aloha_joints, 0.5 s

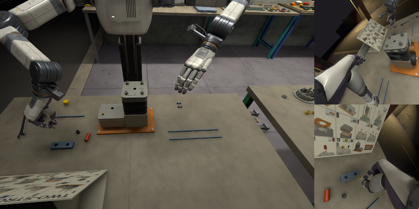R joints 69 45 -84 90 45 -86 99, 605 -289 121, -8 9 -99, 64 -76 -12, 0, tips 15 37 124, 16 56 125, 6 45 63, -10 42 56, -22 41 51. L joints 103 70 -110 109 101 -35 -13, 547 253 272, 12 -12 -98, -69 70 -17, 96, tips 15 19 119, 21 -112 121, 4 -112 122, -12 -113 118, -28 -111 98. Torso joints 729. Base. Camera 993 80 626, -69 10 -72, 9 99 5
[1.797, 1.230, -1.915, 1.906, 1.767, -0.613, -0.228, 1.00, 0.015, 0.019, 0.119, 0.021, -0.112, 0.121, 0.004, -0.112, 0.122, -0.012, -0.113, 0.118, -0.028, -0.111, 0.098, 1.203, 0.782, -1.461, 1.579, 0.784, -1.496, 1.725, 0.00, 0.015, 0.037, 0.124, 0.016, 0.056, 0.125, 0.006, 0.045, 0.063, -0.010, 0.042, 0.056, -0.022, 0.041, 0.051, 0.729, 0.000, 0.000, 0.000]

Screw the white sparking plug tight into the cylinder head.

[1.799, 1.230, -1.915, 1.907, 1.765, -0.615, -0.226, 1.00, 0.015, 0.019, 0.119, 0.021, -0.112, 0.121, 0.004, -0.112, 0.122, -0.012, -0.113, 0.118, -0.028, -0.110, 0.098, 1.166, 0.864, -1.362, 1.921, 0.763, -1.351, 1.905, 0.00, 0.016, 0.047, 0.120, 0.018, 0.046, 0.122, 0.006, 0.045, 0.062, -0.010, 0.043, 0.055, -0.022, 0.042, 0.050, 0.729, 0.000, 0.000, -0.001]
